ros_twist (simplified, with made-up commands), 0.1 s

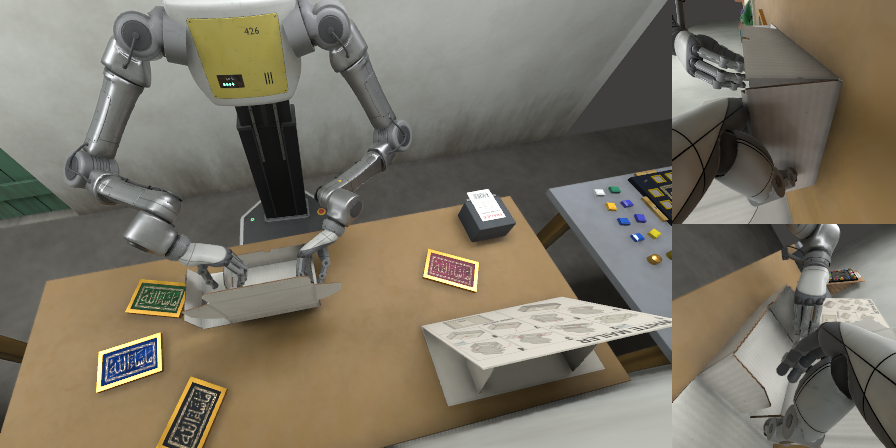R 599 -111 78, 37 10 -92, -7 99 8, 52, tips 13 17 134, 25 84 135, 6 85 135, -11 85 132. L 625 126 45, 82 2 -57, -5 100 -5, 4, tips 18 -45 131, 25 -64 134, 7 -65 135, -12 -66 131. Base. Camera 983 130 877, -55 8 -83, 14 99 0

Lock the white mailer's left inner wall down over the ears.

right_twist: {linear: {x: 0.000, y: 0.000, z: 0.000}, angular: {x: 0.00, y: 0.00, z: 0.00}}
right_gripper: {position: 0.052}
right_thumb: {thumb_x: 0.000, thumb_y: 0.000, thumb_z: 0.000}
right_index: {index_x: 0.000, index_y: 0.000, index_z: 0.000}
right_middle: {middle_x: 0.000, middle_y: 0.000, middle_z: 0.000}
right_ring: {ring_x: 0.000, ring_y: 0.000, ring_z: 0.000}
left_twist: {linear: {x: 0.000, y: 0.000, z: -0.005}, angular: {x: 0.00, y: 0.00, z: 0.00}}
left_gripper: {position: 0.000}
left_thumb: {thumb_x: 0.000, thumb_y: 0.000, thumb_z: 0.000}
left_index: {index_x: 0.000, index_y: 0.000, index_z: 0.000}
left_middle: {middle_x: 0.000, middle_y: 0.000, middle_z: 0.000}
left_ring: {ring_x: 0.000, ring_y: 0.000, ring_z: 0.000}
cmd_vel: {linear: {x: 0.000, y: 0.000}, angular: {z: 0.00}}
